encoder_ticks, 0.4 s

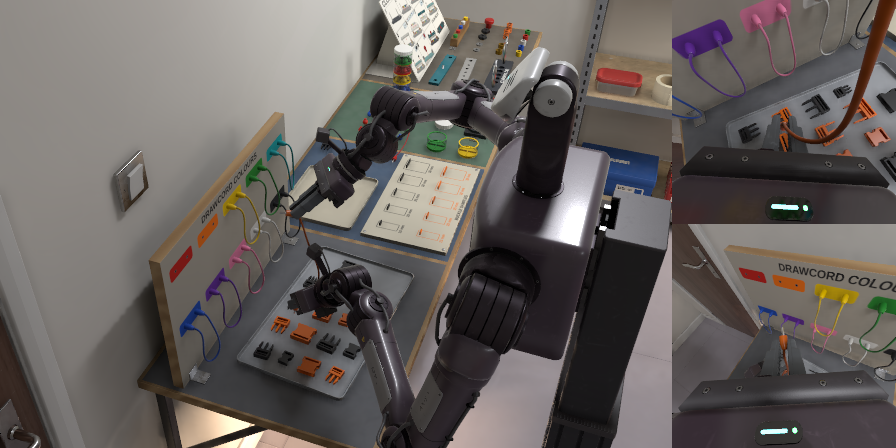R joints 72 52 -57 128 -69 -27 124, 508 -61 322, 63 45 -63, 52 -85 -8, 10. L joints 12 16 -53 109 18 -65 7, 505 -33 91, 68 -23 -70, -48 -86 -17, 10. Torso joints 768. Base. Camera -23 1058 1276, 29 -72 -63, -93 -37 0
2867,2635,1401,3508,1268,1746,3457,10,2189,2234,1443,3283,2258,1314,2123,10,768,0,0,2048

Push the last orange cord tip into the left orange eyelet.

2868,2579,1391,3440,1256,1734,3531,0,2134,2332,1625,3373,1957,1414,2035,0,768,0,0,2048
